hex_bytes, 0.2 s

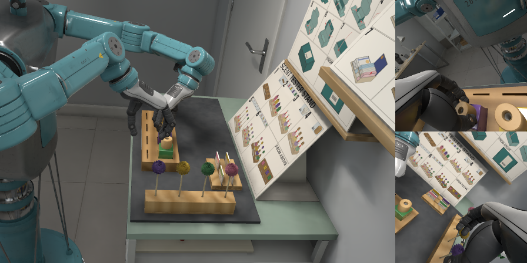R -51 502 803, 1 100 0, 100 -1 9, 50, tips 15 14 125, 23 79 125, 7 79 126. L -16 620 1031, -1 100 0, 65 1 76, 21, tips 20 -28 124, 24 -64 125, 5 -65 125. Base. Camera 715, 7 52 85, 99 -13 0

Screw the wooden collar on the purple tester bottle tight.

7FA83A8058067F380E7A280080080080080080080080E7FF800800800800800800EED82685782980E7CB81A8027E2811800800800
